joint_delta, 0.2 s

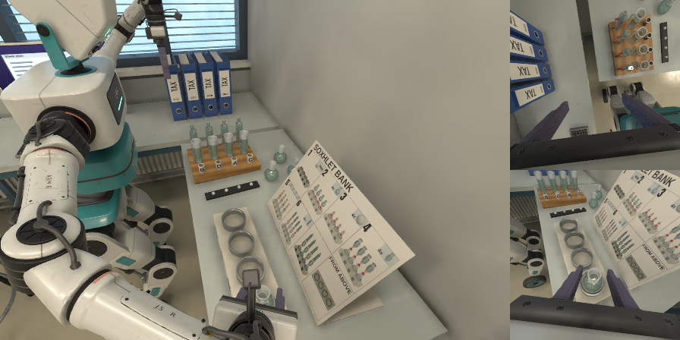R joints 102 81 -118 44 -35 89 -103, 421 -595 139, 34 59 -73, 86 -50 0, 58. L joints 137 67 -94 117 -53 115 -121, 300 299 352, 0 0 -100, 0 -100 0, 128. Torso joints 325. Base. Camera 322 -805 672, 25 73 -63, 95 -31 2

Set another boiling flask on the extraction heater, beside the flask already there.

R563518531550434508576500 B500500500
